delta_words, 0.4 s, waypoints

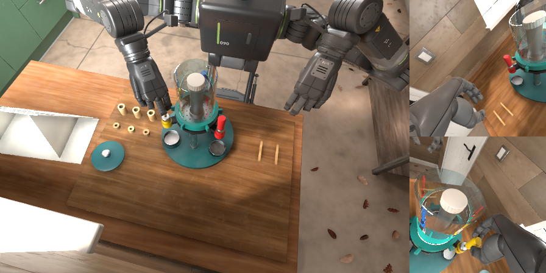R -112 499 349, 0 100 2, 44 2 -90, 15, tips 14 30 124, 24 60 126, 6 61 125, -10 43 56, -22 42 51. L 240 474 338, 0 100 0, 49 0 87, 20, tips 15 -29 124, 24 -64 125, 6 -64 126, -10 -41 66, -21 -39 60. Base. Camera 755, 1 89 45, 100 -1 0

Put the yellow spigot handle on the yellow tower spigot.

R down 4 away 1 tipright 1 close 15t501514496i499493498m500495498r500500500l500500500 L right 0 tipaway 0 open 1t500500501i500499500m500499500r500500499l500500500
